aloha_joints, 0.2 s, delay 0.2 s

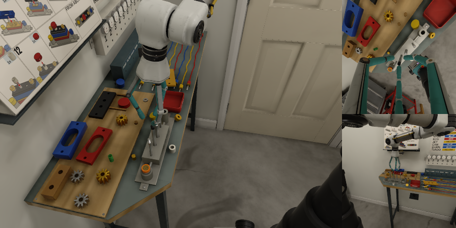R joints 84 54 -102 127 71 -72 -112, 492 -162 143, 11 9 -99, -98 -13 -12, 31, tips 0 -22 199, 19 11 199, -19 11 200. Torso joints 505. Base. Camera 314 303 663, 17 -67 -72, -98 -21 -3
[1.470, 0.935, -1.783, 2.215, 1.247, -1.263, -1.946, 0.18, 0.000, -0.022, 0.199, 0.019, 0.011, 0.199, -0.019, 0.011, 0.200, 0.505, 0.000, 0.000, 0.000]

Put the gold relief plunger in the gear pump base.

[1.404, 0.660, -1.810, 1.891, 1.304, -1.261, -1.921, 0.18, 0.000, -0.022, 0.200, 0.019, 0.011, 0.199, -0.019, 0.011, 0.200, 0.504, 0.000, 0.000, 0.000]
